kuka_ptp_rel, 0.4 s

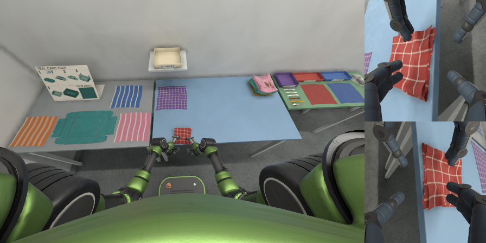R joints -10 -13 85 25 -75 -16, 410 -60 780, 54 51 -67, 78 -2 62, 71, tips 0 -45 146, 12 44 147, -12 44 146. L joints -18 -9 81 25 -73 -10, 423 14 778, 52 -52 -67, -78 1 -62, 77, tips 0 47 146, 12 -46 147, -12 -46 147. Torso joints 746. Base. Camera 97 -3 1733, 48 -2 -88, -4 -100 0

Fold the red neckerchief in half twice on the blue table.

R: PTP_REL {A1 -1.22, A2 0.92, A3 -2.28, A4 0.12, A5 2.76, A6 0.09}
R: GRIP(71.5)
L: PTP_REL {A1 0.54, A2 -0.61, A3 -0.71, A4 -0.55, A5 2.29, A6 -1.45}
L: GRIP(71.0)
L: SET_thumb({thumb_x 0.0, thumb_y -1.5, thumb_z 0.0})
L: SET_index({index_x 0.0, index_y 1.9, index_z 0.0})
L: SET_middle({middle_x 0.0, middle_y 1.4, middle_z 0.0})
